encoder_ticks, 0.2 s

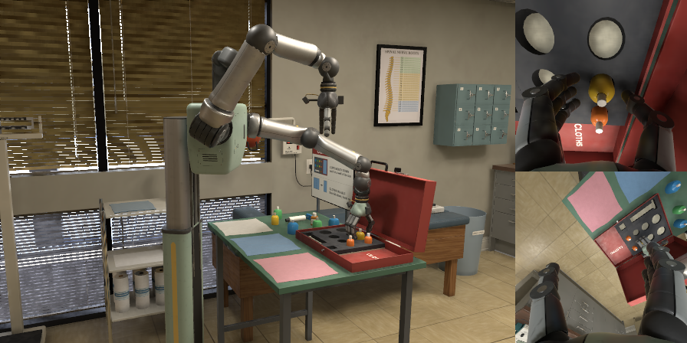R joints 149 11 -121 94 -70 56 77, 484 -51 532, 0 0 -100, 0 100 0, 126, tips 0 -75 145, 23 74 147, 0 74 147, -23 74 147. L joints 79 22 -108 54 -67 4 -23, 639 232 56, 0 1 -100, 85 53 1, 69, tips 0 41 145, 23 -39 146, 0 -45 146, -23 -41 147. Torso joints 834. Base. Camera 503 -1680 631, -17 97 -15, 99 17 0
3742,2169,676,3119,1247,2686,2927,126,0,-75,145,23,74,147,0,74,147,-23,74,147,2951,2297,825,2661,1288,2089,1781,69,0,41,145,23,-39,146,0,-45,146,-23,-41,147,834,0,0,2048

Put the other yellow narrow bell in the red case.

3741,2171,678,3124,1248,2682,2931,126,0,-75,145,23,74,147,0,74,147,-23,74,147,2981,2317,830,2705,1264,2089,1799,69,0,41,145,23,-40,146,0,-44,146,-23,-41,147,836,0,0,2048
